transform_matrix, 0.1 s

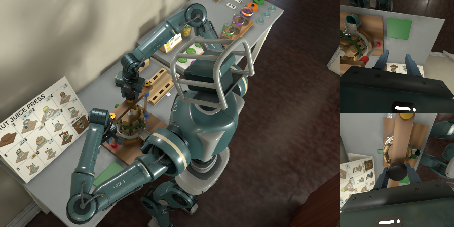R 362 35 309, 1 0 -100, -93 -37 -1, 46. L 291 280 285, 1 0 -100, 12 99 0, 46. Base. Camera -175 659 1395, 26 -50 -82, -80 -59 11
right matrix: 0.367 -0.930 0.006 0.362 -0.930 -0.367 0.002 0.035 0.000 -0.006 -1.000 0.309; gripper: 0.046
left matrix: -0.993 0.118 0.014 0.291 0.117 0.993 -0.003 0.280 -0.014 -0.001 -1.000 0.285; gripper: 0.046
base: 0.000 0.000 0.000

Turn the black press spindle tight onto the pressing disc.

right matrix: 0.441 -0.897 0.005 0.361 -0.897 -0.441 0.003 0.037 0.000 -0.006 -1.000 0.311; gripper: 0.058
left matrix: -0.993 0.118 0.015 0.291 0.118 0.993 -0.003 0.280 -0.015 -0.002 -1.000 0.285
